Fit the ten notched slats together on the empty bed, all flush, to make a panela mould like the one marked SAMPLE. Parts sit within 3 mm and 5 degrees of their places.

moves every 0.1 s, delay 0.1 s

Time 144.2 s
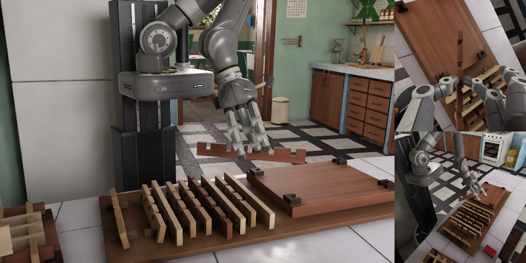C516 R541572478536590475478482404005t500485674i530594676m500513677r470594676e543446564

R543500526499482501500
R543500526499483501500
R541500525500484501500e499501517
R538500523500485501500e500503514
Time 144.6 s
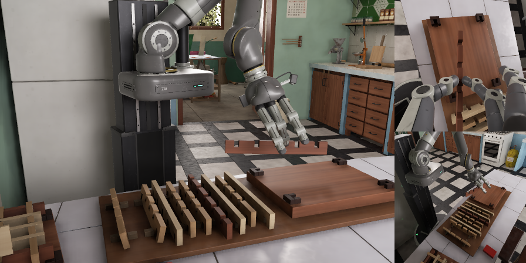C516 R560572490540590485505481402005t500485674i530594676m500513677r470594676e540444574

R534501520500486501500e500503511
R529502517500489501500
R522503513500492500500
R515505509500495499500
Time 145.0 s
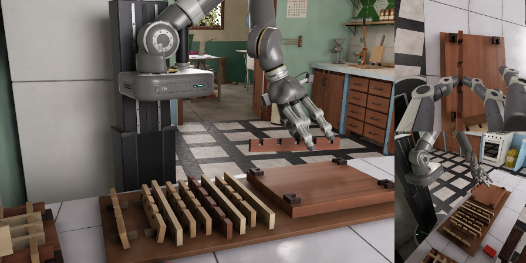C516 R575572499540591492524481405005t500485674i530594676m500513677r470594676e541446580

R507504504500497500500
R502501501500499500500
hold
R499499500
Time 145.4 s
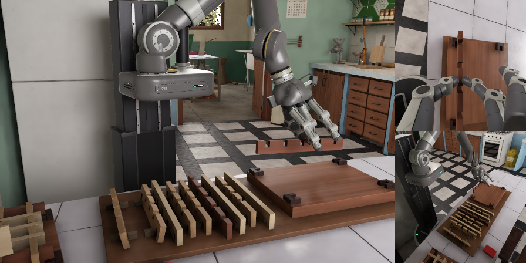C516 R578574501540591493527481406005t500485674i530594676m500513677r470594676e542447580

hold
hold
R500508499499500499500
R501515499
R501516500498500500500
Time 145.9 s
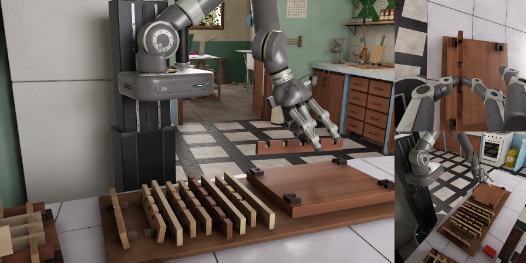C516 R578575501541591493527480406005t500485674i530594676m500513677r470594676e542448580

R500512500
R499506501
R499501500500501499500
hold
